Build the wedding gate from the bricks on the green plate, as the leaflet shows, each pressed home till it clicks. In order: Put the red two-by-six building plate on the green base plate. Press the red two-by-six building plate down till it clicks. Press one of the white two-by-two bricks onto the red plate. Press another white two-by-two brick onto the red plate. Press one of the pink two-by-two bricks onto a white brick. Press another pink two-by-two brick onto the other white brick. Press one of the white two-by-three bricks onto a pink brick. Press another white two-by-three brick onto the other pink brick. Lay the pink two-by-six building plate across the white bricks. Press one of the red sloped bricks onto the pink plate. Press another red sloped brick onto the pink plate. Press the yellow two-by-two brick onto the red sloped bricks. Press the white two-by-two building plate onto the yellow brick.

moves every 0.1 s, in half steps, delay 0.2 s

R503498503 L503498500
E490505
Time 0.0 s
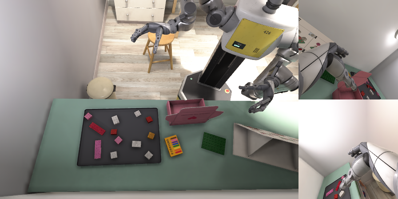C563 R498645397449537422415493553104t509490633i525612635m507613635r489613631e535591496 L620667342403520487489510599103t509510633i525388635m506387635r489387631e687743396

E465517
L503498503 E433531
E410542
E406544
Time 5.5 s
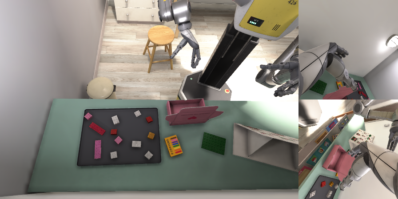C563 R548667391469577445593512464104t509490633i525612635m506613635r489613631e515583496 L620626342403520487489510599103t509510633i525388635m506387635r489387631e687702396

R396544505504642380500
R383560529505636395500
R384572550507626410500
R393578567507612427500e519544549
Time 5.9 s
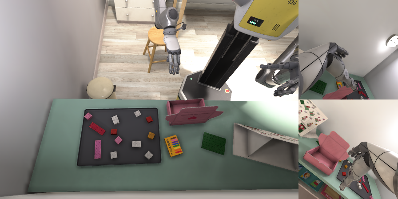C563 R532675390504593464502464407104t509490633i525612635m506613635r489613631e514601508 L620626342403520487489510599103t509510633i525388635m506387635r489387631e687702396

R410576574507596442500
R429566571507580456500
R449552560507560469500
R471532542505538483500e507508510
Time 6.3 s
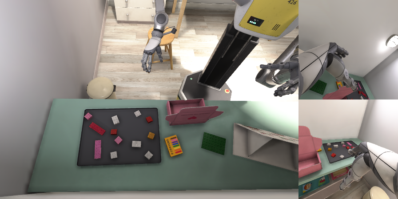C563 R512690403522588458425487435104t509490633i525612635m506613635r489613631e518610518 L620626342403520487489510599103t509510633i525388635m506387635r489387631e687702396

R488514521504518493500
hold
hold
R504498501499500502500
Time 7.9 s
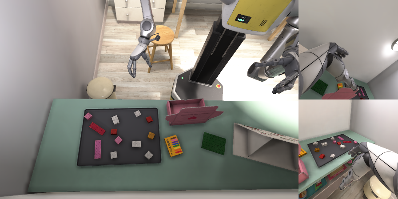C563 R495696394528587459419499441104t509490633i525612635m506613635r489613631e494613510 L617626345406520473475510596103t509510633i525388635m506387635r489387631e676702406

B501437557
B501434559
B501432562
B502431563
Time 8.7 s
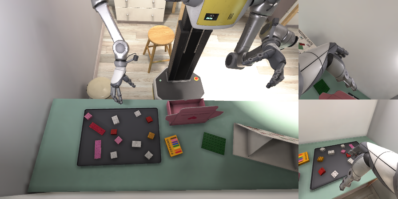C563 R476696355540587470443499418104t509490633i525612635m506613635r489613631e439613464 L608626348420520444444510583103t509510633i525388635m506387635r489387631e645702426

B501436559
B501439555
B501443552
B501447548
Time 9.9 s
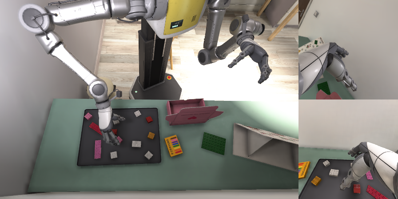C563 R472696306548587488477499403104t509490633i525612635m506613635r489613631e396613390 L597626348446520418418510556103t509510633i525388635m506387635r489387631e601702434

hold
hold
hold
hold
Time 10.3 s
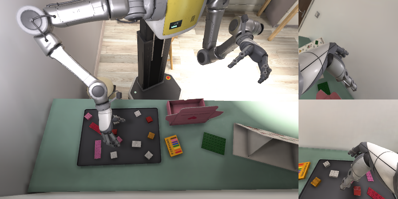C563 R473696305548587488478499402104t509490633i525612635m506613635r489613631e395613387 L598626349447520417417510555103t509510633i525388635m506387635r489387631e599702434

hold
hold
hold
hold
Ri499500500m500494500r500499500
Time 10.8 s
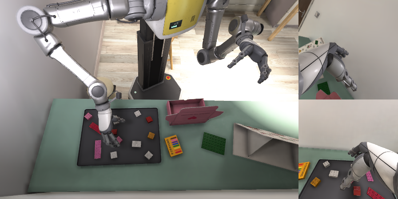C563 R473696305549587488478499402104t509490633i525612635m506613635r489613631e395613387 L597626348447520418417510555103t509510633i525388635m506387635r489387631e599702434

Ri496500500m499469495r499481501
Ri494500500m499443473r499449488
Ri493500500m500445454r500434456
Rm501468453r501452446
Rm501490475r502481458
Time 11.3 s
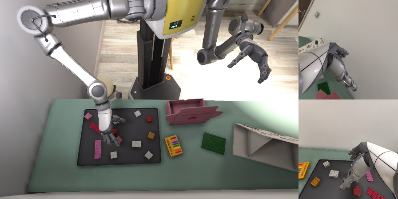C563 R473696305549587488478499402090t509490633i521612635m506580629r488590631e395613387 L597626348447520417417510555103t509510633i525388635m506387635r489387631e599702434

Rm501497492r501497482
Rm500499495r501499493
Rr500501495
Rm500500497
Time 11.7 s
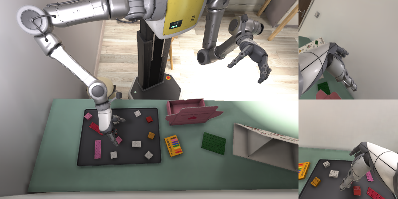C563 R473696305549587488478499402074t509490633i517612634m507547585r489543577e395613387 L597626348447520417417510555103t509510633i525388635m506387635r489387631e599702434

hold
hold
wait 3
R495502504500502500500t500503501i499495501
R488506507t501506501i500491502
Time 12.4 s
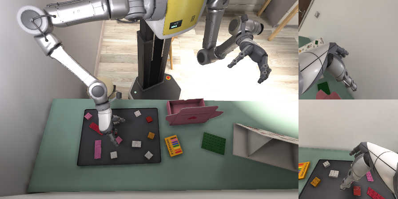C563 R473696305549587488478499402074t509490633i517612634m507547581r489544572e395613387 L597626348447520417417510555103t509510633i525388635m506387635r489387631e599702434

R477512512500504500500t502509501i500488501
R468520516500506500500t502511500i500488500
R457530521500508500500t502509500i500490498
R448538525500510500500t502509499i500490495
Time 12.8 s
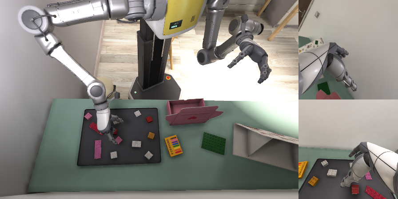C563 R469698306548587487476499403060t510498634i517601636m507547581r489544572e394614390 L597626348447520418417510555103t509510633i525388635m506387635r489387631e599702434

R440542528500514500500t502509495i500490491
R439546529498518501500t502510492i500490490e492548560
R437548530498520501500t503510490i500496495
R439548529500520500500t501504495i500497497
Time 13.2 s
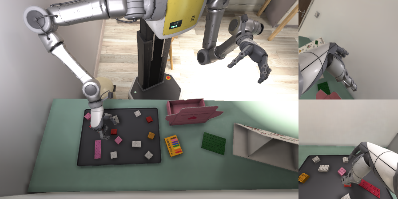C563 R458707310547587483468499405040t512510632i517586628m507547581r489544572e392622400 L597626348447520418417510555103t509510633i525388635m506387635r489387631e599702434

R437544530500520500500t501503496
R439540529500520500500
R442536528500518500500t501502498e504530549
R449532523500514500500t500501502i500498499m500500499r500500499
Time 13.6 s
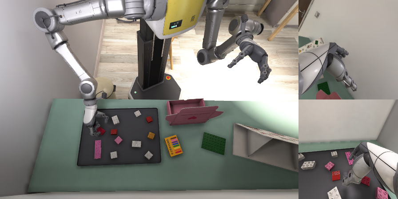C563 R445716316544586476455499411031t514517624i517582624m507547581r489544572e391632413 L597626348447520418417510555103t509510633i525388635m506387635r489387631e599702434

R462528517501510502500t500506501i501493498m500500497r500500497
R475526513501508502500t500500501i500499500m500501500r500500499
R486520508498504501500t500503499i500498500m500500499
R493512505t500499498i499504501m500500502r500500502
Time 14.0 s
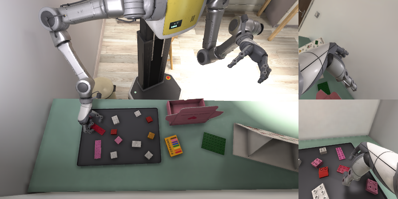C563 R435723320542587473447499415026t515521624i517578622m507547579r489544570e392637422 L597626349447520418417510555103t509510633i525388635m506387635r489387631e599702434

R499504503r500500501
R501500502t500499499m500500501
hold
hold
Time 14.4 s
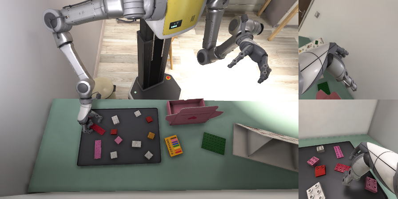C563 R434726320542586472446498416027t515520622i517581623m507547580r489544571e393641425 L597626348447520417417510555103t509510633i525388635m506387635r489387631e599702434

hold
hold
R500496504
hold
R502496504
R502496504
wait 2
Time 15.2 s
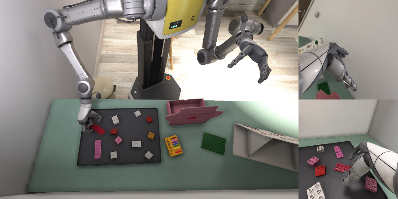C563 R434726320541586472446498416028t515520622i516581623m507547580r489544571e393641425 L597626348447520417417510555103t509510633i525388635m506387635r489387631e599702434

R502512499t500503500i500497500
R504528494t501505500i501495500
R502534495502500499500
R502528499t501504500i501495500
R501516502t500504500i500495500
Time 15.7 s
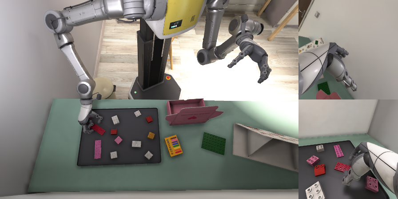C563 R434729320541587472446498416024t515522622i517579623m507547580r489544571e394644425 L597626349447520417417510555103t509510633i525388635m506387635r489387631e599702434

R502508504t500504500i500495500
R502502504t500504500i500495500
R501500502t501504500i501495500
Rt501504500i501495500
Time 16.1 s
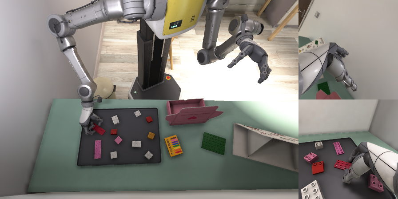C563 R434733319542587473446499416016t516527622i518573623m507547580r489544571e396648424 L597626348447520418417510555103t509510633i525388635m506387635r489387631e599702434

Rt500501500i500499500
R501496502t501506498i501494497m500500499r500500499
R503490503t501511497i502489495m500500496r500500497
R505480502498496501500t501515495i502485493e492480492
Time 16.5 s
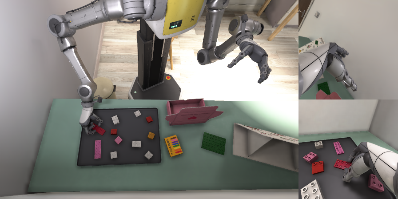C563 R434733319542587473446499416013t516529623i518570624m507547580r489544571e396648424 L597626348447520417417510555103t509510633i525388635m506387635r489387631e599702434

R515468500498492501500t501515495m500500497r500500497e489468485
R528460499500488500500t501516495m500500497r500500497
R548454494499482498500t502516495m500500497r500500497
R567454492499476498500t502516495m500500497r500500497
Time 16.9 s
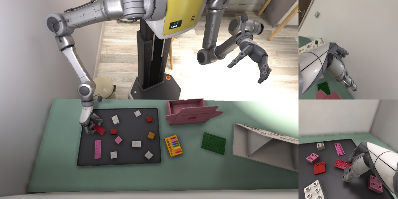C563 R436730319542587473448499414013t516529622i518570624m507547576r489544568e394644423 L597626348447520417417510555103t509510633i525388635m506387635r489387631e599702434

R587456488499470498500t502516495m500500497r500501497
R601460486498468496500t502516495m500500497r500501497
R608466483500466496500t502516495m500500497r500501497
R611472484500464496500t502516495m500500497e509480411
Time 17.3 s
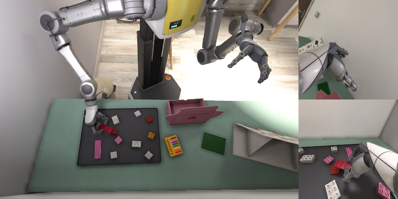C563 R449722318546586480462499407013t516530622i518570624m507547573r489544564e392637415 L597626349447520417417510555103t509510633i525388635m506387635r489387631e599702434

R612476481501464497500t502516495m500501497r500501498
R611480479499464498500t502516495
R612486477499466498500t502516495m500501499r500502499
R613490474500464496500t502516495
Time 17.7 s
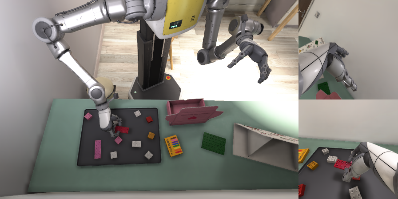C563 R471716314552585492486499401013t516530622i518570624m507547569r489545561e394633398 L597626348447520417417510555103t509510633i525388635m506387635r489387631e599702434

R612494472501464497500t502516495
R612498470501464497500t502516495
R613502470500464500500t502516495
R616502471500462500500t502516495
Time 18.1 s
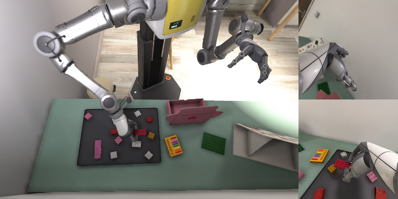C563 R494715309554584505511499401014t516530622i518570624m507548568r489547560e401634378 L597626348447520417417510555103t509510633i525388635m506387635r489387631e599702434

R614504471500462500500t502516495
R615504473500462500500t502516495
R617504477498462501500t502516495
R619502482498464501500t502516495
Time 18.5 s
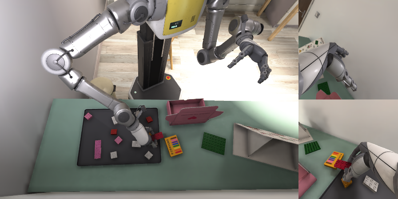C563 R517716303551584519536500407014t516530622i518570624m507548568r489547560e414636357 L597626348447520417417510555103t509510633i525388635m506387635r489387631e599702434

R619498487499464503500t502516495
R619494491499464503500t502516495
R618490496497464503500t502516495
R619492502497466503500t502516495
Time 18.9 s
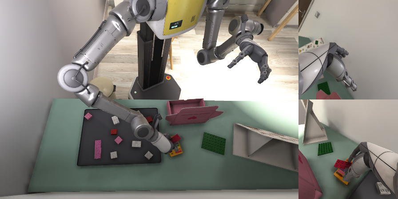C563 R541717300544584532559500419014t516530622i518570624m507548568r489547560e435632337 L597626348447520417417510555103t509510633i525388635m506387635r489387631e599702434

R618490505496466502500t502516495e639466443
R617492507496466502500t502516495e641472458
R617496512497466503500t502516495e648482468
R619502513497468503500t502516495e649492480
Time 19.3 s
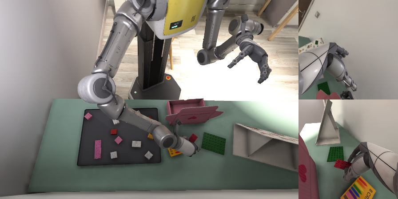C563 R565716299534585541577499437014t516530622i518570624m507548568r489547560e462624322 L597626348447520417417510555103t509510633i525388635m506387635r489387631e599702434

R614516515496470502500t502516495e650506493
R605526515496472502500t502516495e640526506
R580538513496478502500t502516495e614544515
R552548510498486501500t502516495e581556521
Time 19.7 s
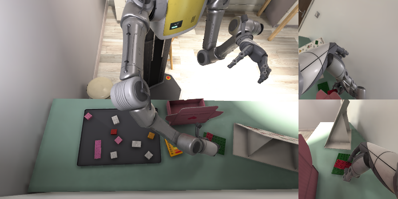C563 R588718302522586546590500456014t516530623i518570624m507548568r489547560e491622318 L597626348447520417417510555103t509510633i525388635m506387635r489387631e599702434

R525544507499494498500t502516495e547550518
R509532505499498498500t502516495e525538513
R500516504t502516495e510522507
Rt502516495
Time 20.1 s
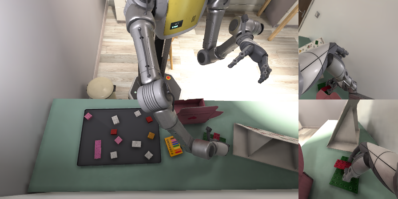C563 R601726303516586548595500468014t516530623i518570624m507548568r489547560e509631321 L598626349447520417417510555103t509510633i525388635m506387635r489387631e599702434

Rt502516495
Rt502516495
R501500502t502516495
R500504500501498502500t502516495
R501510497t502516495
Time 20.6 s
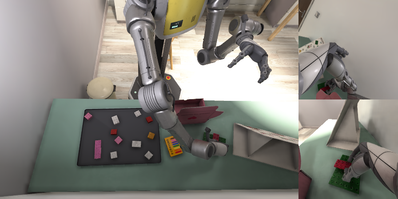C563 R601729303516587547595500468014t516530623i518570624m507548568r489547560e510633322 L597626349447520417417510555103t509510633i525388635m506387635r489387631e599702434

R501514497501498502500t502516495
R501514502t502516495
R499508503t502516495
Rt502516495
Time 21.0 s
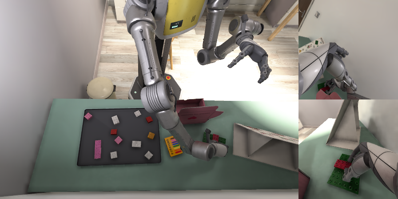C563 R601731303515586548595501469014t516530623i518570624m507548568r489547560e512635323 L597626349447520417417510555103t509510633i525388635m506387635r489387631e599702434

Rt502516495
Rt502516495
R499500503t502519493i503482492
R499504503t503524491i505477489
R499508503t503525490i505477488
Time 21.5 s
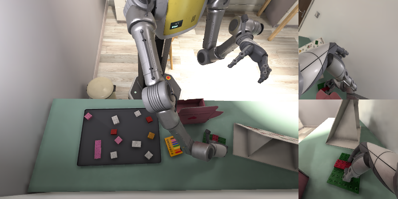C563 R601732303515586548595501469014t516530623i518570624m507548568r489547560e513636323 L597626349447520417417510555103t509510633i525388635m506387635r489387631e599702434

R500510504t503525490i502476487
R500510504t503525490i492477487
R499512503t504524491
R496516500t504525491
